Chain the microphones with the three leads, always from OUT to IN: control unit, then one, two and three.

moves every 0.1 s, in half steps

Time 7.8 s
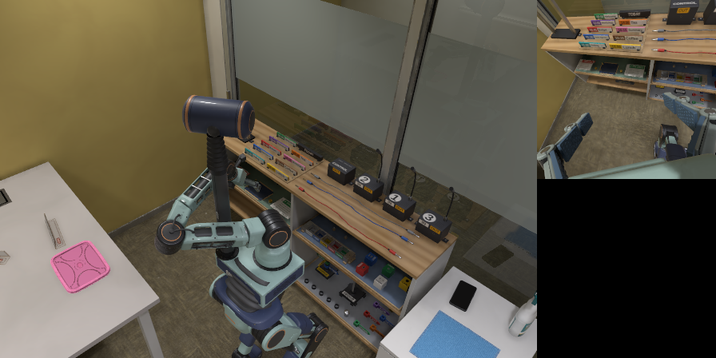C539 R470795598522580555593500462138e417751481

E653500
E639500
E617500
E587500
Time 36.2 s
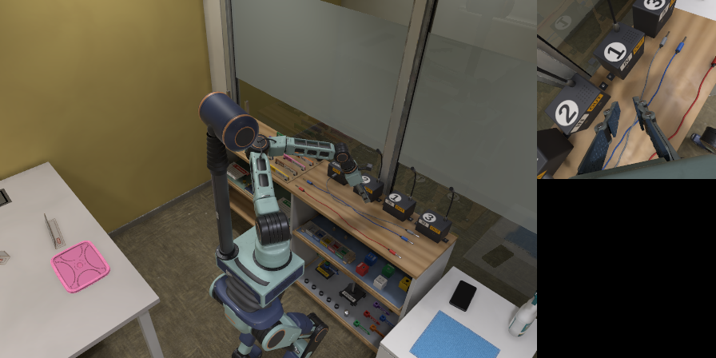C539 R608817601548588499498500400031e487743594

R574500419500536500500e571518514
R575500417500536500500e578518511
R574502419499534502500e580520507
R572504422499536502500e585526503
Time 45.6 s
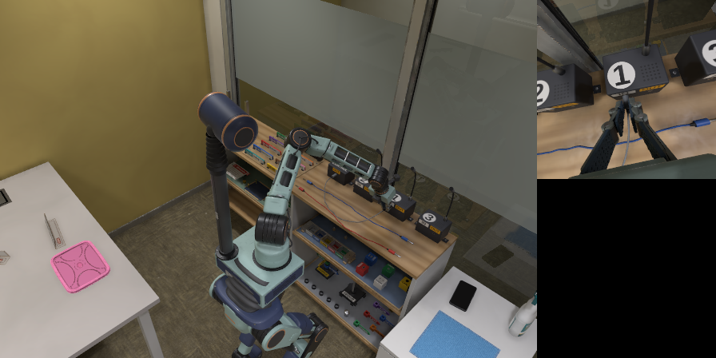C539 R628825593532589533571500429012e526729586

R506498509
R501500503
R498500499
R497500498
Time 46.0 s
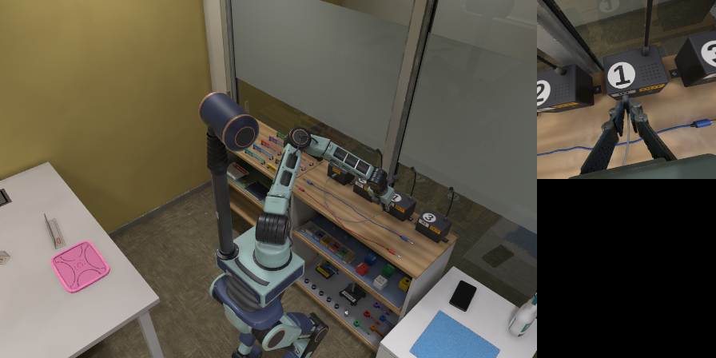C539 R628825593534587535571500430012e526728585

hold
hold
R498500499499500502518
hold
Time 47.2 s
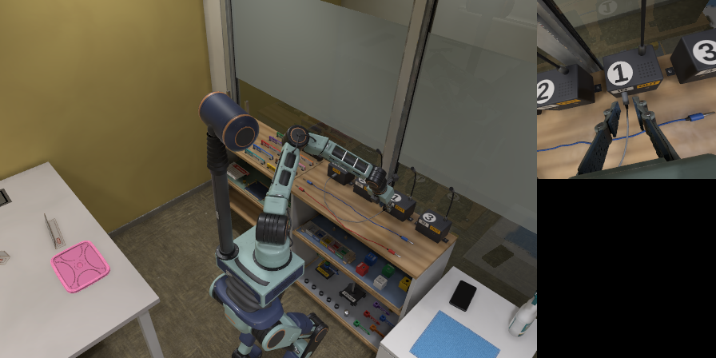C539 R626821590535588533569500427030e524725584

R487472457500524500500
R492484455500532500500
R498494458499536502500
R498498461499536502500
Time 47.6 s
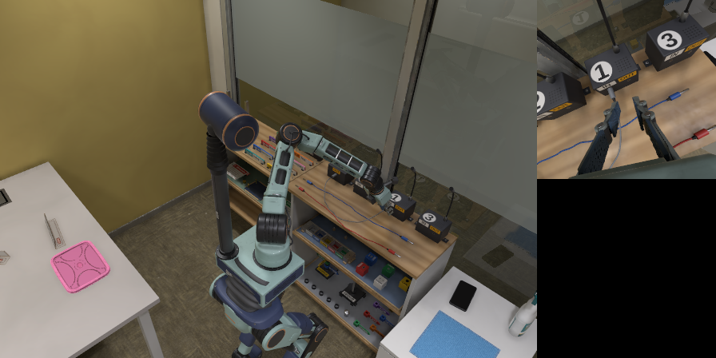C539 R625817581542588524549500413030e517723585

R497498463499536502500
R496500465499536502500e478516512
R498500466499536502500e479522515
R498502466500536500500e483522516
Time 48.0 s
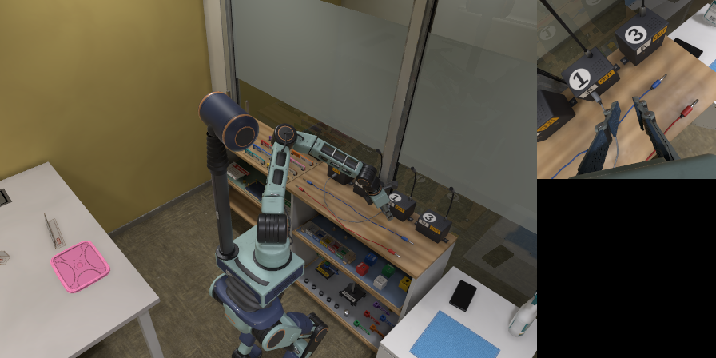C539 R624817573546588512524500403030e513726587

R498500466500536500500e484520514
R498502466499536502500e487522513
R497502467501536503500e490528515
R497500467501538503500e492530516
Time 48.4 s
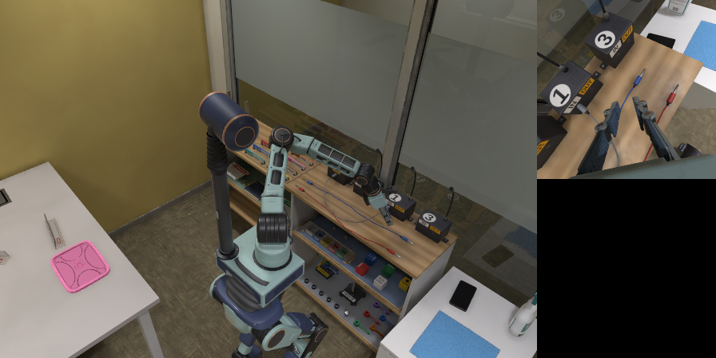C539 R623817566547588499497501400030e510730590

R497502467499536502500
R498502466500536500500
R498502466500536500500
R496504465499536502500
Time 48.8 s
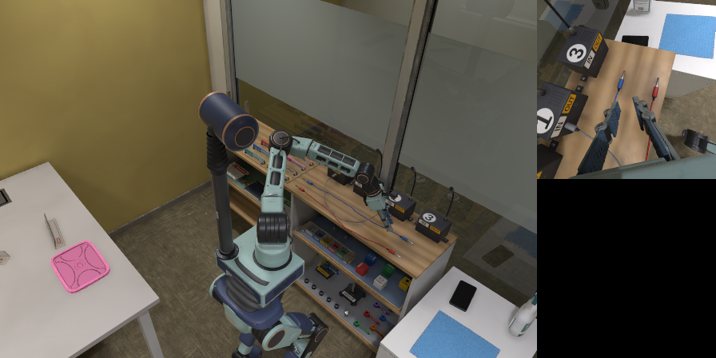C539 R623817558545588486470500405030e510737593

R496506465499536502500
R497508463502536501500
R497510463502536501500
R497514460501536503500
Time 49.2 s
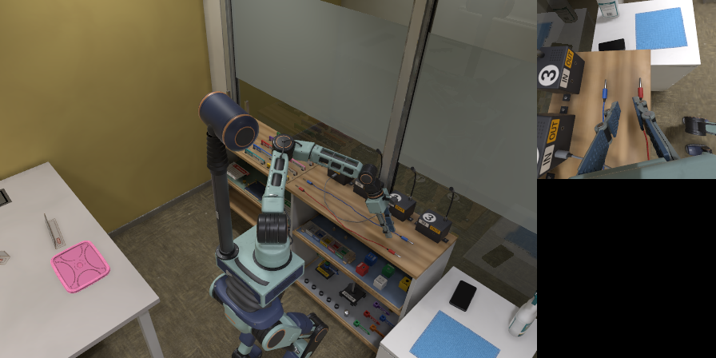C539 R622819550539589475445501416030e513743595

R495520462499536502500
R495522462500532500500
R497520470500524500500e518532504
R498516477500518500500
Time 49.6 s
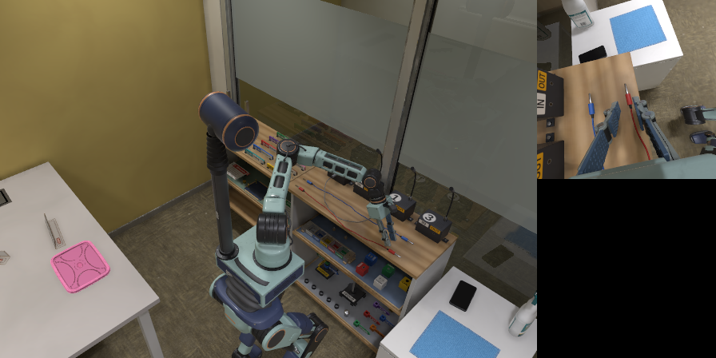C539 R621823542532589467428500430030e517750596

R500510488
R500504496500502500500
hold
hold
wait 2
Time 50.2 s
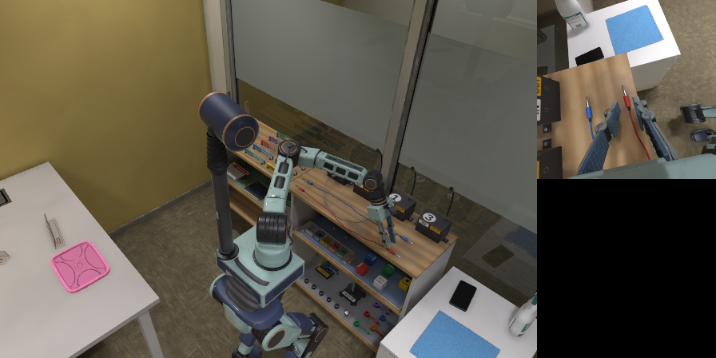C539 R621824542532589466427500432030e518752596

R501508498
R502518497500498500500
R503528495499496502500
R505534496500496500500
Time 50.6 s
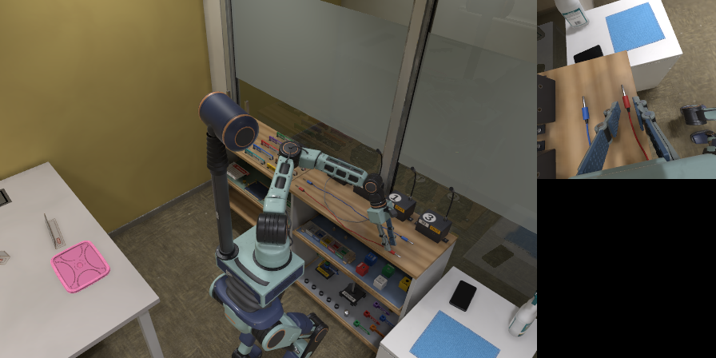C539 R622829541532589467428500431030e519753596

R504530498500496500500
R500522500
hold
hold
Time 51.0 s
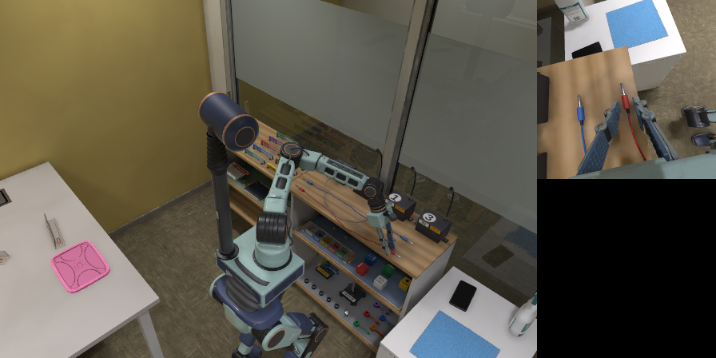C539 R622832541532589467429500430030e520754596

R500500500
hold
R500500500500500500470
hold
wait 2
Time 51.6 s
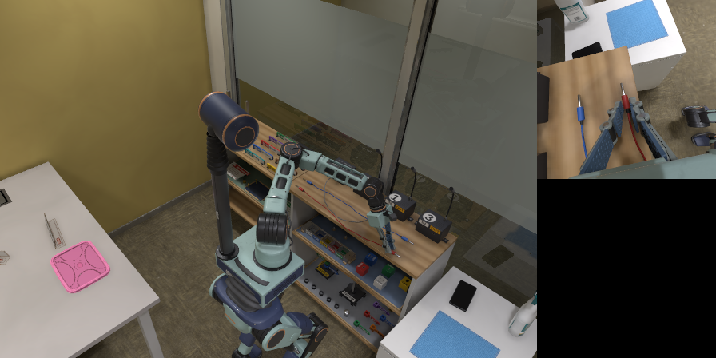C539 R622832540532589467429500430013e520754596

hold
hold
R500498500
R500488500
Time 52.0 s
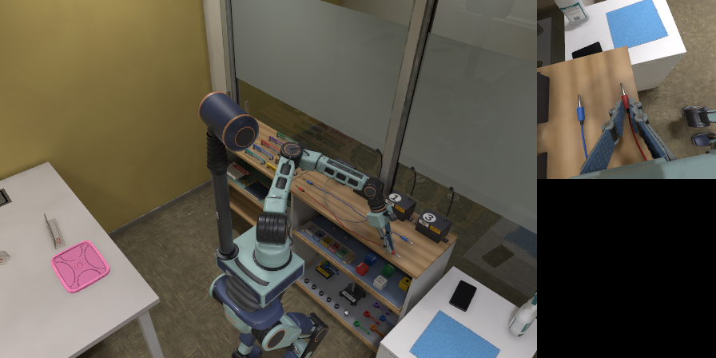C539 R622832541532589467429500430012e520754596

R501472503500498500500
R502456513500488500500
R503448525500478500500
R504450531500468500500e477462495
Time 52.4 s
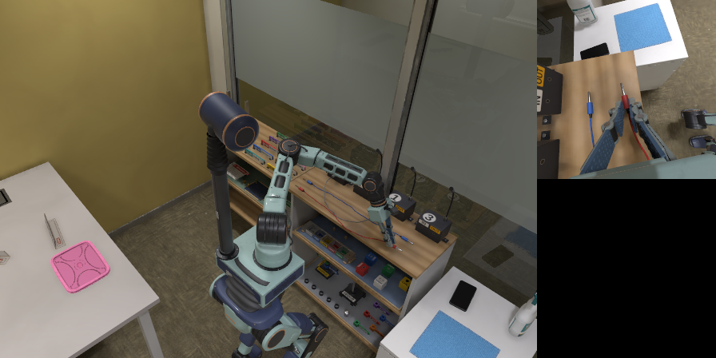C539 R623824543535589470435500424012e518748595

R504462531500464500500e478460493
R504474531498462499500
R503484525500462500500
R504492524501462498500
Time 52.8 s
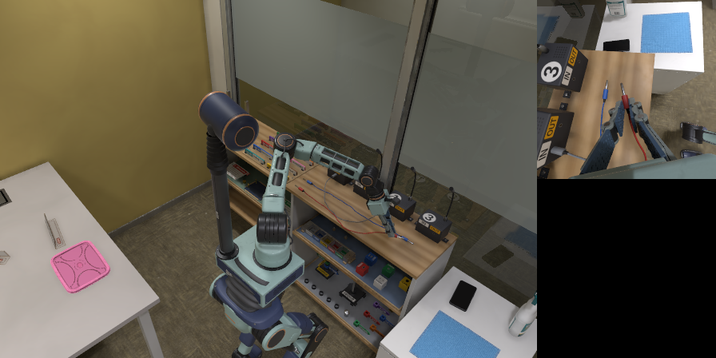C539 R623818550541589481459499409012e514739593

R502494523501462498500
R502496523500464500500
R503498521500462500500e506466483
R502500520500462500500
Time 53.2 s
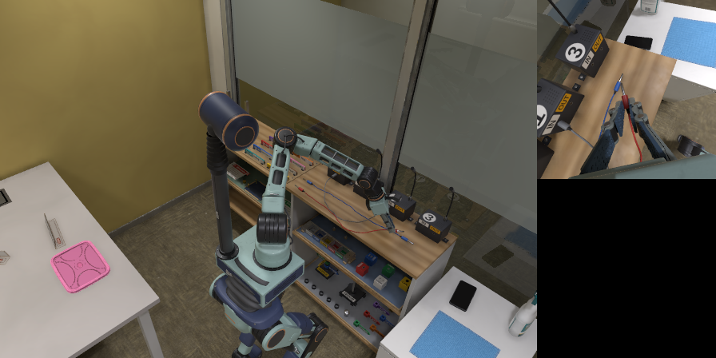C539 R624817555545589494486500401012e514731590

R502498520501462498500
R502498520501462498500
R502500520500462500500
R503500521500462500500
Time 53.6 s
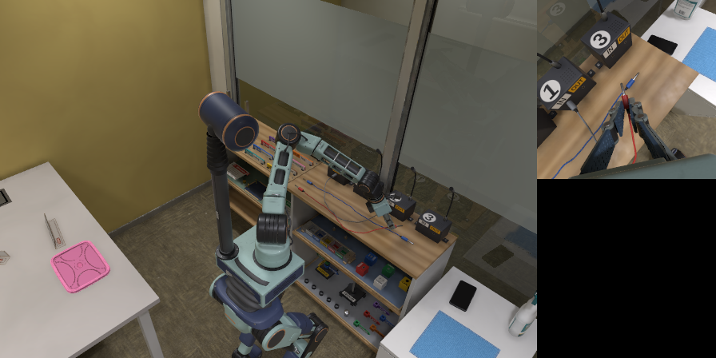C539 R624817559546589507515500401012e517723585

R502500523500462500500e521484485
R502502523500462500500
R503506525500462500500
R502512527501462498500
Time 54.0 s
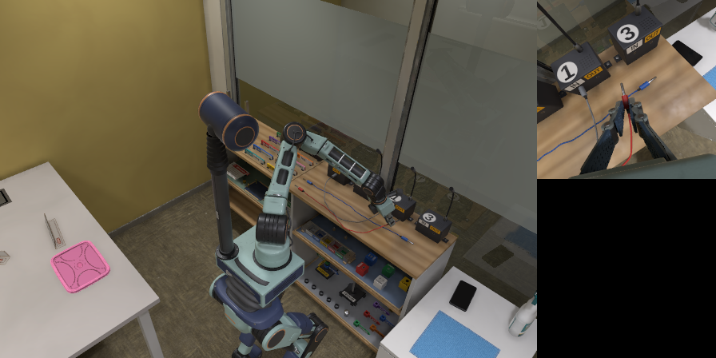C539 R625818564541589520542501409012e522720581

R503518530501462498500
R507524535500464500500
R510528537500470500500
R513522532500480500500
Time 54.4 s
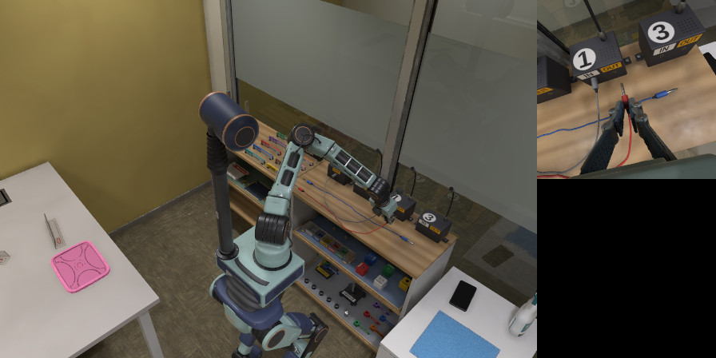C539 R626823572535589530564501424012e529721580

R514514523e514520508
R509506512501498498500
hold
hold
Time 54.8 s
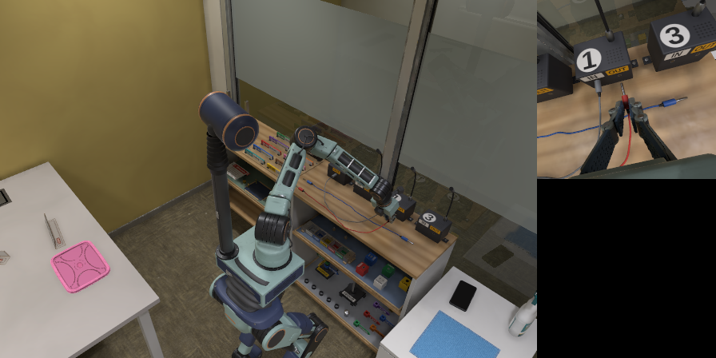C539 R628825575534589532568501426012e531724581

hold
hold
R506498506497502501500
R511496512496504502500
R514498516
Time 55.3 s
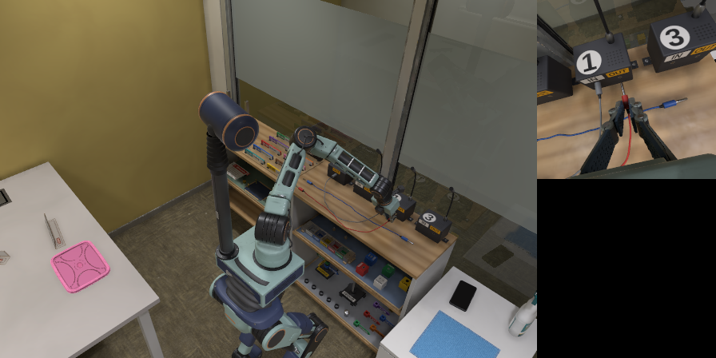C539 R629825576534589530566500425012e531725581

R517498515499502502500
R518498513
R515500514
R514500516501500498500
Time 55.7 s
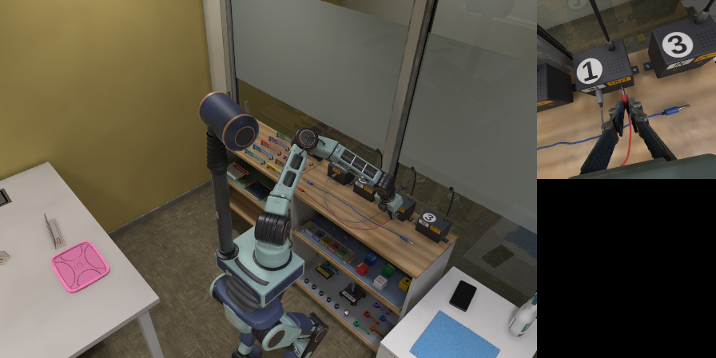C539 R633825579533590529566500425012e533726582

R514498516
R516496517504500498500
R521496520
R520498522
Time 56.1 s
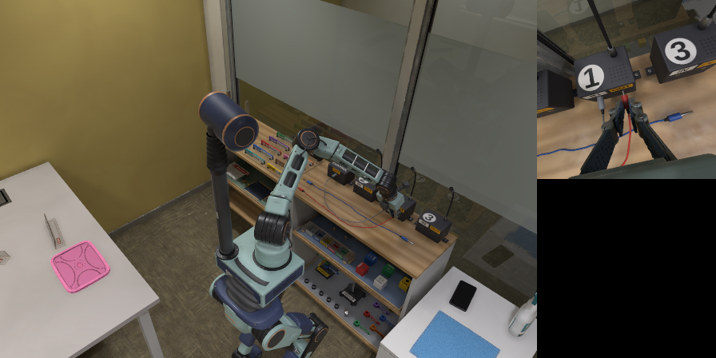C539 R635825582533590529566501424012e534727582

R523496524503500495500
R527496529
R527496529
hold
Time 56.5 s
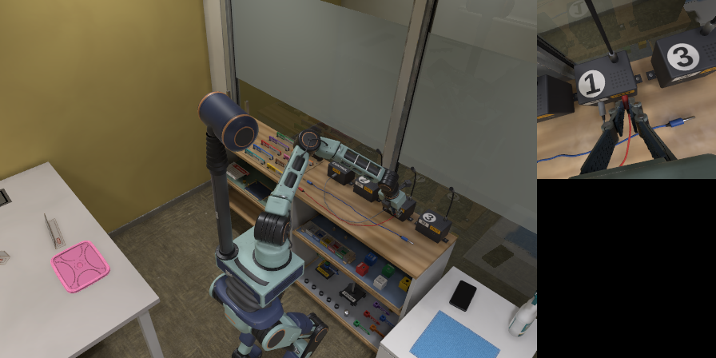C539 R637825584533590529565500424012e535729582

R516496519
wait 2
R510498514
R505498508e496500502
R501500503
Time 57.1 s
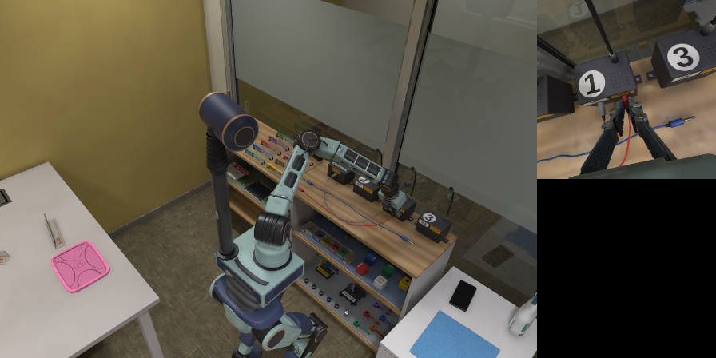C539 R637825584534589529565500424012e535729582

R497500498
R497500498
hold
hold
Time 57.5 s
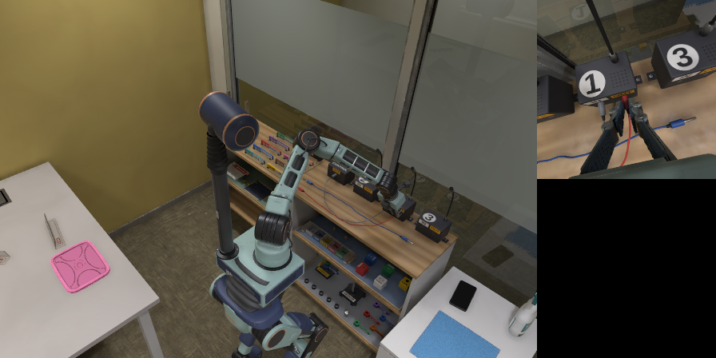C539 R637825583535588531565500424012e534728582

R497500498500498500518
hold
hold
hold
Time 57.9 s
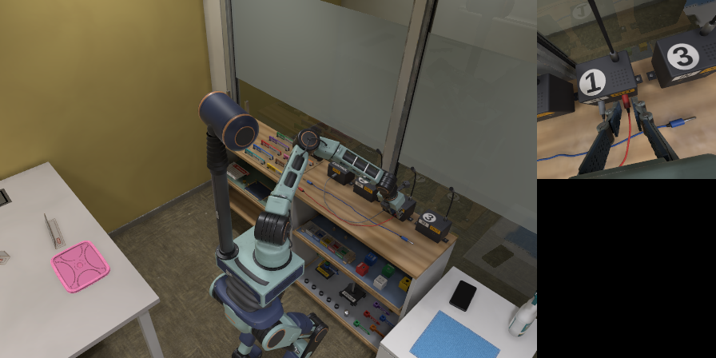C539 R637825583535588531566500425030e534728582

hold
hold
R498494496
R493484493
R481474493500496500500
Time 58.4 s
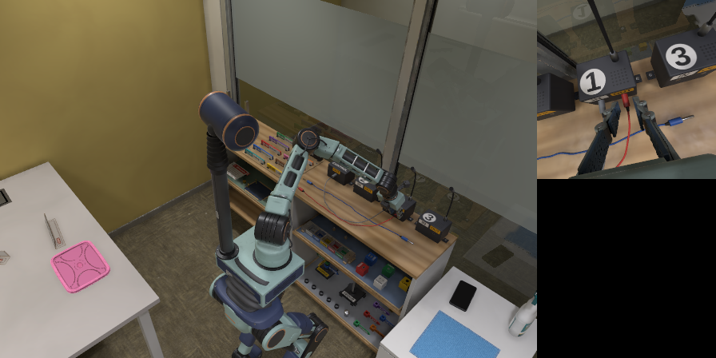C539 R636823582535588531566500425030e533727582

R463468496500484500500
R445474506500474500500
R436484519500466500500
R429492534499462502500e468478494
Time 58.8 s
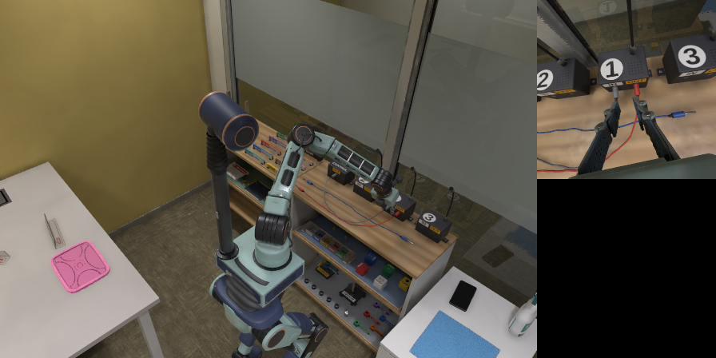C539 R625818584530588537578500437030e528719579

R421496543499462502500e461482499
R414500548500462500500e456480499
R412502551500462500500
R411502556499462502500
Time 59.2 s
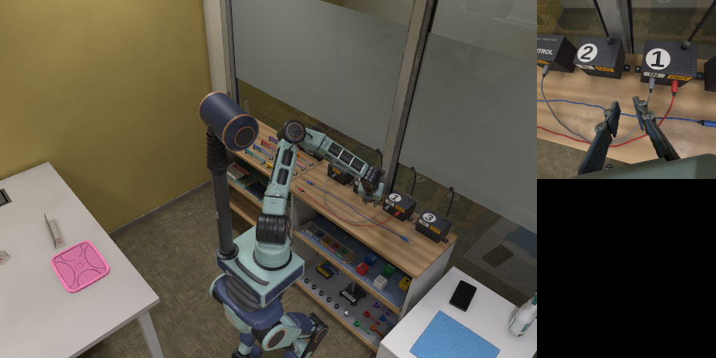C539 R607817593518588543593500462030e518715578

R410500557499462502500
R410500554499462502500e455486496
R410500554500462500500e456490499
R411500553500462500500e460490496
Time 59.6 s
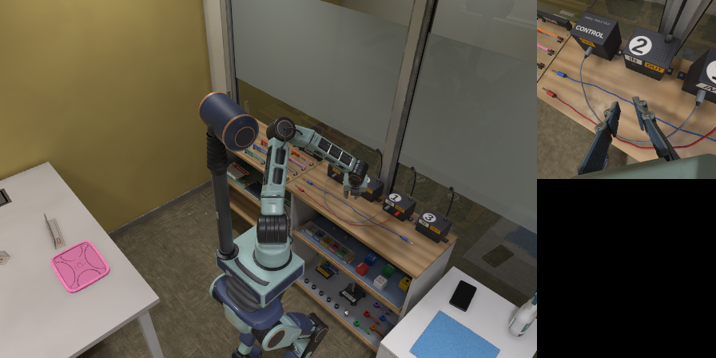C539 R588817605505589546599500490030e508711577

R410500554500460500500e461490495
R410500554499460502500e464492494
R410500554499462502500e465494495
R412500554500462500500e467498496
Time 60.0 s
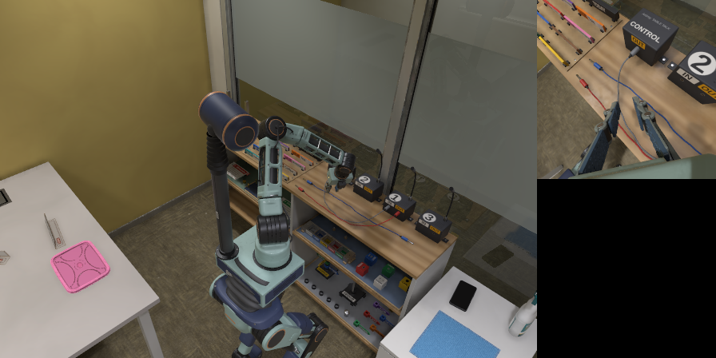C539 R568817617491589545598500519030e500709576

R412502554502462501500e471500498
R418508548502462501500e476504501
R426514543500464500500e481510507
R434520539500464500500e490516513
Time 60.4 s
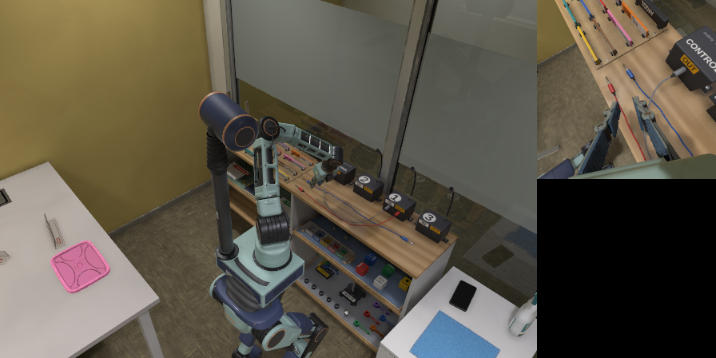C539 R550819627479589541589500546030e494710577

R445524532500466500500e497518517
R462524523500474500500e499518516
R475518513502482501500e503514511
R487510506502490501500
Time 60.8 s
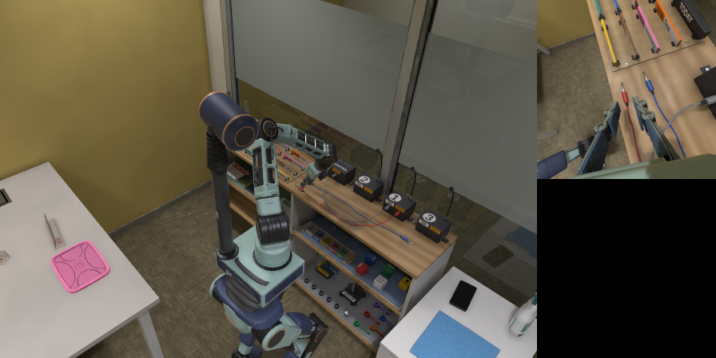C539 R541824633471589536578500563030e493714580

hold
hold
R502500501500500500500
hold
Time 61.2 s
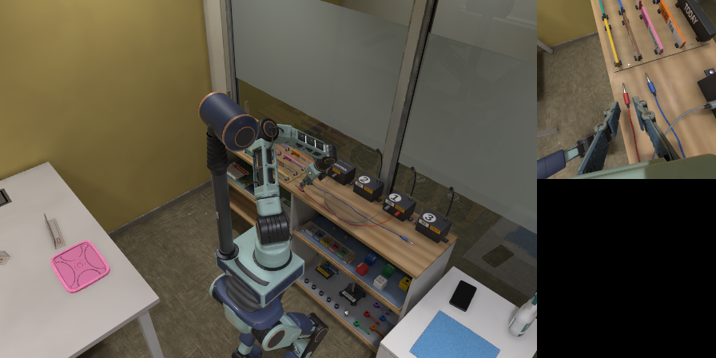C539 R541824633470589535577500564030e493714580

R500500500
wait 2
R495508504
R492520509
R490532513500502500500
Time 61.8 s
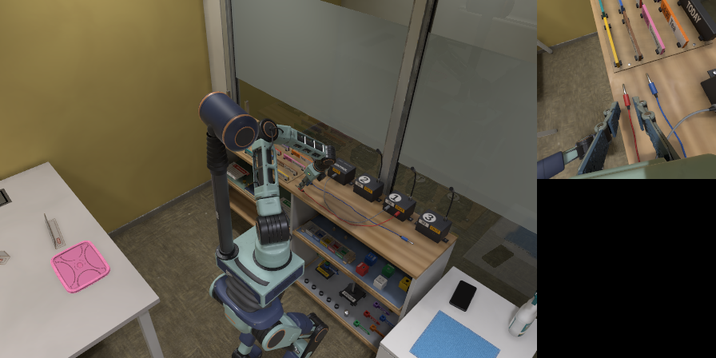C539 R540827634470589536577500564030e493715581

R491538511
R493534507
R496524502
R500512500
